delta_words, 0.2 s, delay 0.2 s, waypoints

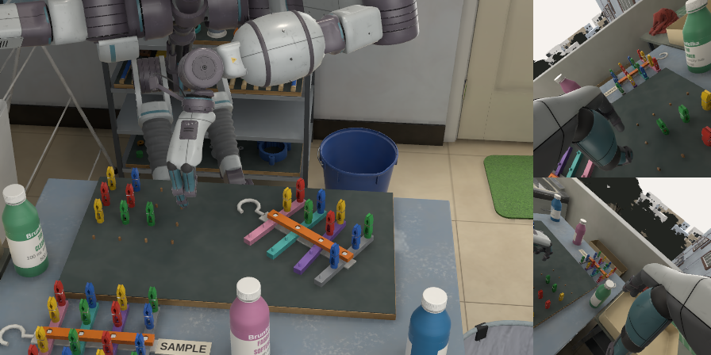R -567 877 1441, 0 100 0, 25 0 -97, 119, tips 21 -14 152, 30 130 154, 6 130 155. L -174 1131 1367, 0 100 -1, 11 1 99, 18, tips 21 -31 154, 23 -85 155, 9 -54 92. Camera 1240, -1 63 78, 100 1 0

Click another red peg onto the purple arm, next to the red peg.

R right 0 tipaway 0 L left 96 down 4 away 46 tipaway 1 ccw 8 close 1t500501500i500500499m500499500
